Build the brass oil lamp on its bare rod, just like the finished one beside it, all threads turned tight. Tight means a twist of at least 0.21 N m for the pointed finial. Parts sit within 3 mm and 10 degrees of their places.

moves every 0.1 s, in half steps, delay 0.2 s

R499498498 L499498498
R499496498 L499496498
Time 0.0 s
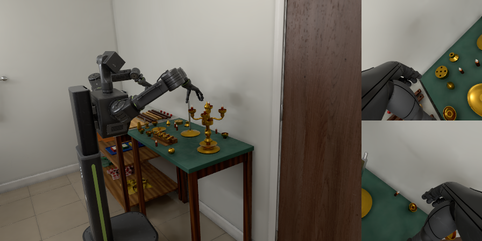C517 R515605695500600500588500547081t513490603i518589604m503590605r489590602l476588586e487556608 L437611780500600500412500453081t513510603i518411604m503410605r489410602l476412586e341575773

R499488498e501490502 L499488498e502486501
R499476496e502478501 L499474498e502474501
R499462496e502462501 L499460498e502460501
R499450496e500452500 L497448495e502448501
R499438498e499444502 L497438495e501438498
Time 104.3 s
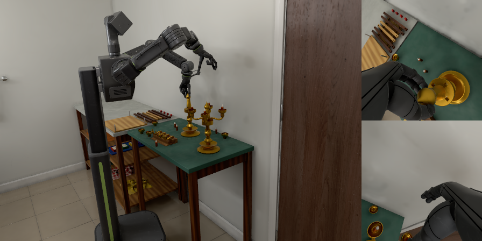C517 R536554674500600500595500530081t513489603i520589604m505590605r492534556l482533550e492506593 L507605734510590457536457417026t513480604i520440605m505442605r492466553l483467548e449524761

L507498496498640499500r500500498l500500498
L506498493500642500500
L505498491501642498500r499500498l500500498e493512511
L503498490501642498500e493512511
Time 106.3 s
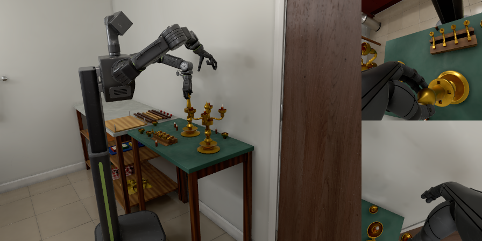C517 R536554674500600500595500530081t513489603i520589604m505590605r492534556l482533550e492506593 L508606733525590537536456582026t513480605i520441605m505442605r492465547l482465543e444536768

L495498509502640501500e516468478
L496498507502620501500e513480483
L498498506502596501500e509490488
L499498504500560500500
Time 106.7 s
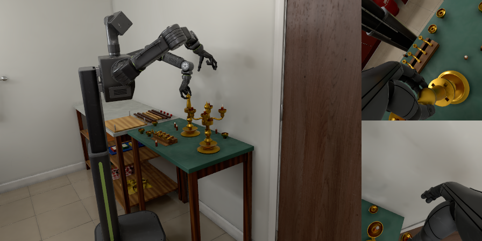C517 R536554673500600500595500530081t513489603i520589604m505590605r492534556l482533550e492506593 L507606733544589507584456531026t513480605i520441605m505442605r492465547l482465543e447531765

hold
hold
hold
hold
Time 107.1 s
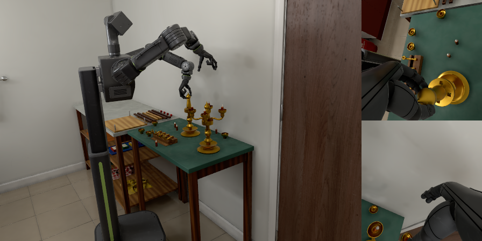C517 R536554674500600500595500530081t513489603i520589604m505590605r492534556l482533550e492506593 L507606733543590489590456494026t513480605i520441605m505442605r492465547l482465543e447529764

L498500499500494500500t500485496i499508498m500506498r500499500
L496500499500486500500t500495499i500503499m500502499
L497498497500462500500t500501500i500499500m500499500r500501500
L497498495500434500500i500499500m500499500r500501500e500500500
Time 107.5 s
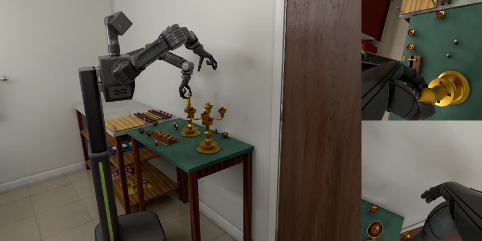C517 R536554674500600500595500530081t513489603i520589604m505590605r492534556l482533550e492506593 L507606733543590489590456493026t513480605i520441605m505442605r492464547l482465543e447530764

L498498491500402500500t501501500i500498500m500498500
L498500491500380500500t501502500i500497500m500498500e499488498
L501500490500366500500t501504500i500495500m500496500e499484496
L503500490500360500500e499488498
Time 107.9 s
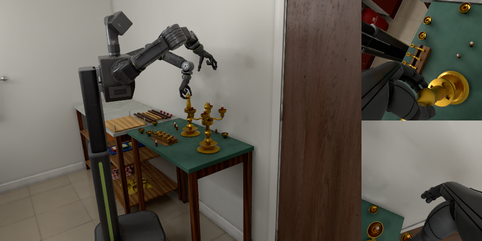C517 R536554674500600500595500530081t513489603i520589604m505590605r492534556l482533550e492506593 L507605733544590503588456521030t512482605i521439605m505440605r492465547l482465543e447529764

L505498491500358500500t500503500i500499500e495500505
L504498493500358500500r500500502l500501503e494504507
L505498495500358500500i499501500r500501505e494506507
L507498496499358498500t499500500r500501504l501502503
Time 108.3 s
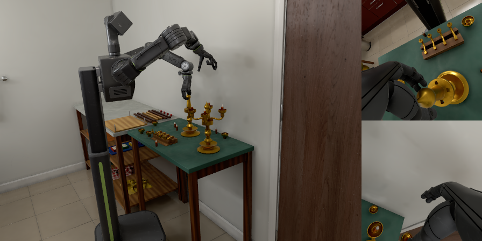C517 R536554674500600500595500530081t513489603i520589604m505590605r492534556l482533550e492506593 L508606733526590536540456581038t513486605i521435605m505436605r492465547l482465543e447527764

L507498498499358498500t500499500l501502503e497500503
L507498498499358498500m501500500r500500502e497502503
L506498500500358500500
L505498504500358500500r500500502l500500501e502502499
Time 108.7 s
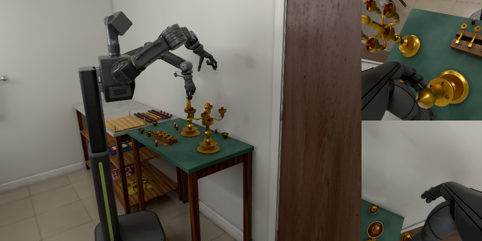C517 R536554674500600500595500530081t513489603i520589604m505590605r492534556l482533550e492506593 L508606733492589544469456584038t513486605i520436605m505436605r492466552l482468547e446527765

L505498505500358500500r500500502
L505498505501358498500l500500501e505504497
L502498507501358498500r500500502e504510499
L500498508501358498500l500499501
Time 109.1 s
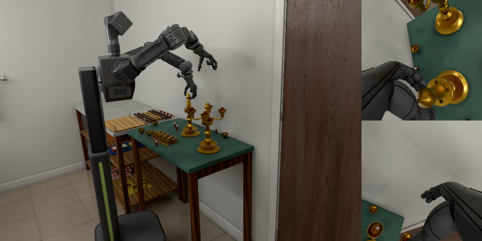C517 R536554674500600500595500530081t513489603i520589604m505590605r492534556l482533550e492506593 L508606733462589524418455535037t513485605i520436605m506436605r492466554l482468549e445527765

L498498508501356498500
L495498509501356498500e512490487
L494498507501358498500e512488485
L492498506500358500500e515490483
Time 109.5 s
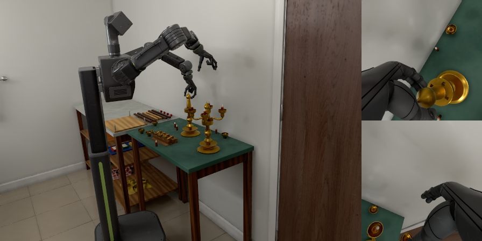C517 R536554674500600500595500530081t513489603i520589604m505590605r492534556l482533550e492506593 L508606733457589489418456464037t513485605i520436605m506436605r492466556l482467550e446527765

L492498506502358501500e516486479
L490500506502358501500e514482479
L489498503502358501500e514486481
L489498501502362501500e510494486
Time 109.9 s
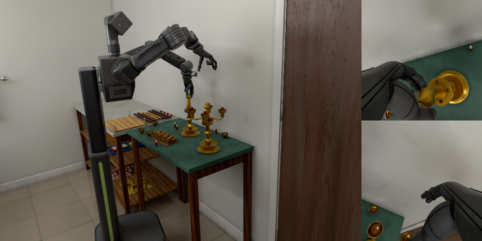C517 R536554674500600500595500530081t513489603i520589604m505590605r492534556l482533550e492506593 L508606733478589461470456416037t513485605i520436605m506436605r492466556l482467550e447525763

L490498499500380500500e509498490
L490500497500404500500
L492498498500440500500
hold
